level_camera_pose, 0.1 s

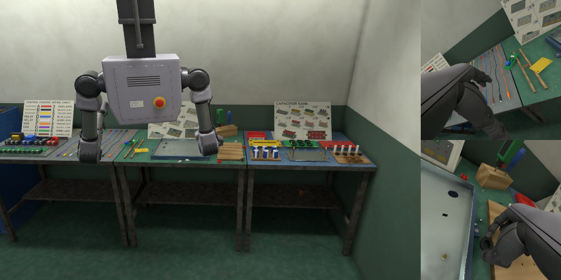R 24 788 1636, 1 100 4, 46 -4 89, 13, tips 13 23 124, 22 60 125, 5 44 64, -12 41 57, -27 39 52. L -667 591 1494, 0 100 0, 20 0 -98, 96, tips 15 12 123, 26 -105 124, 5 -106 125, -16 -106 122, -40 -102 103. Base. Camera 1599, 0 40 92, 100 1 0
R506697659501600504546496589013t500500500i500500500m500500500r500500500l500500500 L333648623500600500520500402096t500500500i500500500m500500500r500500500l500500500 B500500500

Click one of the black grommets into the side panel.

R506694659501600504546496589000t504519495i499485494m500500499r500501499
